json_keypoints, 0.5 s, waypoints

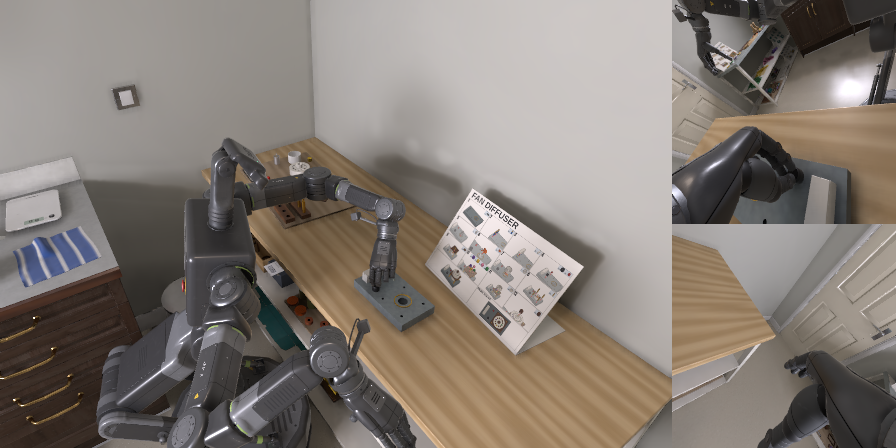R 300 -604 182, 0 0 -100, 70 -72 0, 96, tips 15 -12 123, 21 106 124, 4 106 125, -13 107 122, -28 104 102. L 486 -93 70, 0 0 -100, 50 87 0, 0, tips 15 -38 125, 24 -54 126, 6 -51 126, -9 -40 66, -21 -39 59. Base. Camera 90 -1040 1033, 22 78 -59, 96 -28 -1
{"right": {"points": [300.3, -603.8, 302.4, 260.0, -562.3, 182.4, 341.0, -645.2, 182.5], "thumb": [15.0, -12.0, 123.1], "index": [21.1, 105.7, 124.2], "middle": [4.0, 106.3, 125.3], "ring": [-12.5, 106.7, 121.6], "little": [-28.1, 104.4, 102.2]}, "left": {"points": [485.8, -92.4, 190.1, 491.0, -83.9, 70.1, 481.0, -101.2, 70.1], "thumb": [15.4, -37.8, 124.5], "index": [24.0, -53.6, 125.7], "middle": [6.1, -51.2, 125.6], "ring": [-9.5, -40.5, 66.0], "little": [-20.9, -39.2, 59.2]}, "base": [0.0, 0.0, 0.000]}

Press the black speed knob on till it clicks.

{"right": {"points": [299.7, -603.6, 302.3, 259.6, -562.4, 182.1, 340.7, -645.4, 182.6], "thumb": [14.9, -12.0, 123.1]}, "left": {"points": [484.0, -92.6, 174.2, 489.2, -84.1, 54.2, 479.3, -101.4, 54.2], "thumb": [15.3, -48.1, 121.8], "index": [23.0, -47.0, 123.8], "middle": [5.9, -45.6, 123.5], "ring": [-10.5, -40.5, 63.0], "little": [-21.0, -39.2, 57.2]}, "base": [-0.2, -0.3, 0.000]}
